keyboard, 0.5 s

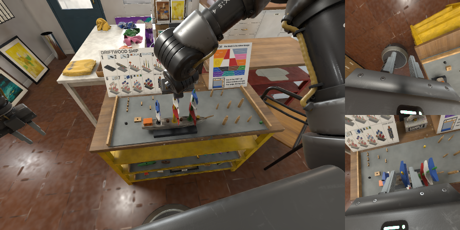R 11 367 446, -5 76 64, 99 -4 13, 36. L -530 455 275, 12 99 -8, 55 1 84, 35. Base. Camera 1456, 0 76 64, 100 0 0

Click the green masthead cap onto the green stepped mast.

R> d13 r36 s28 k1 q2 z3
